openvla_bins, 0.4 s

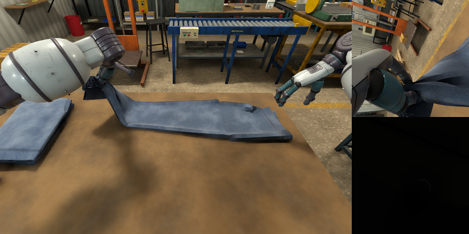R 502 -66 718, 0 74 68, -100 1 -1, 90, tips 21 3 153, 30 113 155, 6 113 155. L -325 -151 726, -60 60 53, 1 67 -74, 1, tips 27 -58 150, 30 -85 153, 5 -74 156. Base. Head 0 43. Camera 592, 0 -73 -68

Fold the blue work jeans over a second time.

128 128 128 128 128 128 192 128 128 128 128 128 128 128 128 128 167 118 118 129 106 152 0 128 128 128 128 128 128 128 128 128 128 128 128 128 128
